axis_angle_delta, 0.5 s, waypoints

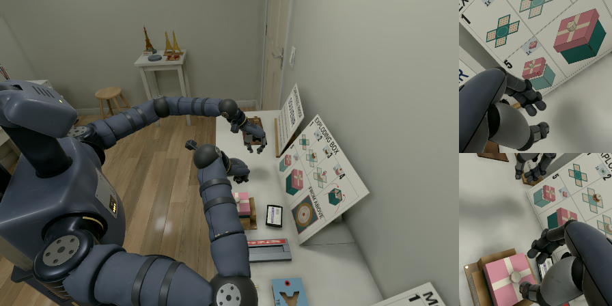R 495 -70 182, -2 5 -100, 94 35 0, 32, tips 15 23 125, 24 70 125, 6 70 125, -10 40 66, -21 40 59. L 675 93 142, 0 -1 -100, -93 37 0, 15, tips 15 -32 124, 24 -61 125, 6 -62 126, -10 -40 66, -22 -39 60. Base. Camera 288 -563 756, 29 71 -64, 91 -41 -4

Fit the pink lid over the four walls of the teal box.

right position: -0.3 0.1 1.2; rotation: -0.17 0.98 0.00 0.2; gripper: 3.2; thumb: 0.0 0.0 -0.1; index: 0.0 0.0 0.0; middle: 0.0 0.0 0.0; ring: 0.0 0.0 0.0; little: 0.0 0.0 0.0
left position: 0.0 0.0 0.0; gripper: 1.5; thumb: 0.0 0.0 0.0; index: 0.0 0.0 0.0; middle: 0.0 0.0 0.0; ring: 0.0 0.0 0.0; little: 0.0 0.0 0.0
base: 0.0 0.0 0.0
